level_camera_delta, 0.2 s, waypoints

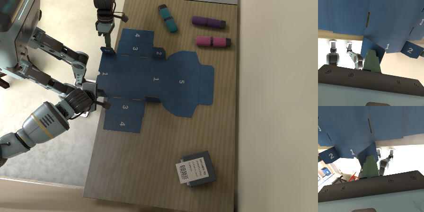R -274 920 359, 5 88 47, -10 47 -88, 0. L -242 920 608, -6 88 -47, -10 -47 -88, 0. Base. Camera 986, 0 95 31, 100 0 0

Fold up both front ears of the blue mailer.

R507512529502500500500 L500512470497500500500 B500500500
